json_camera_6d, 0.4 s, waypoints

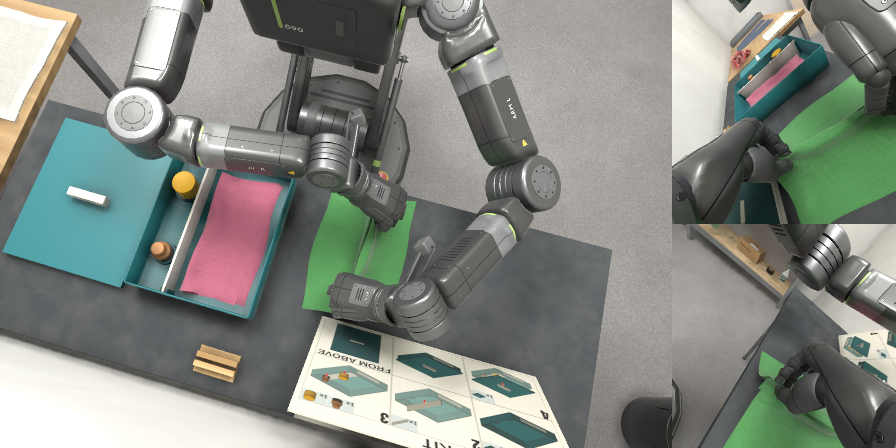R 91 -33 975, 0 26 97, 95 30 -8, 0, tips 15 41 123, 21 54 125, 4 53 125, -13 49 122, -27 51 109. L 32 131 932, 0 25 97, 95 30 -7, 0, tips 14 -43 125, 21 -57 127, 4 -56 125, -13 -50 121, -27 -52 109. Base. Camera 982, 0 -25 -97
{"right": {"position": [0.091, -0.033, 0.975], "rotation": [0.307, -0.919, 0.246, 0.952, 0.298, -0.075], "gripper": 0.000, "thumb": [0.015, 0.041, 0.123], "index": [0.021, 0.054, 0.125], "middle": [0.004, 0.053, 0.125], "ring": [-0.013, 0.049, 0.122], "little": [-0.027, 0.051, 0.109]}, "left": {"position": [0.032, 0.131, 0.932], "rotation": [0.307, -0.920, 0.242, 0.952, 0.298, -0.074], "gripper": 0.000, "thumb": [0.014, -0.043, 0.125], "index": [0.021, -0.057, 0.127], "middle": [0.004, -0.056, 0.125], "ring": [-0.013, -0.050, 0.121], "little": [-0.027, -0.052, 0.109]}, "base": [0.000, 0.000, 0.000]}

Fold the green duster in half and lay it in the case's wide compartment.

{"right": {"position": [0.091, -0.038, 0.948], "rotation": [0.307, -0.919, 0.246, 0.952, 0.298, -0.075], "gripper": 0.000, "thumb": [0.016, 0.053, 0.118], "index": [0.020, 0.044, 0.121], "middle": [0.004, 0.049, 0.123], "ring": [-0.013, 0.049, 0.122], "little": [-0.027, 0.051, 0.109]}, "left": {"position": [0.032, 0.122, 0.906], "rotation": [0.307, -0.920, 0.242, 0.952, 0.298, -0.074], "gripper": 0.000, "thumb": [0.017, -0.062, 0.117], "index": [0.020, -0.043, 0.121], "middle": [0.004, -0.053, 0.123], "ring": [-0.013, -0.050, 0.121], "little": [-0.027, -0.052, 0.109]}, "base": [0.000, 0.000, 0.000]}
